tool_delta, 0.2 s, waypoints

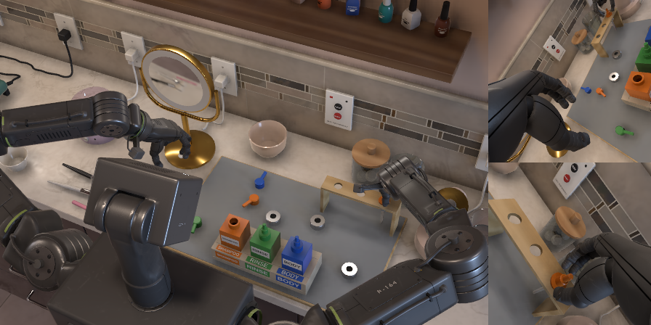R 239 1206 952, 1 100 0, 12 0 99, 26, tips 13 21 105, 20 60 105, 5 60 105, -8 34 55, -18 33 50. L -218 1062 962, 0 100 0, -84 0 -54, 44, tips 13 -11 105, 20 -67 106, 5 -67 105, -8 -34 56, -18 -33 49. Base. Camera 2192, -5 75 66, 100 6 0

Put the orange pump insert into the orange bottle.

R501500504500500500498t500500500i500498500m500498500r500500501l500500500 L500500500500500500501t500501500i500500500m500500500r500500500l500500500 B500500500
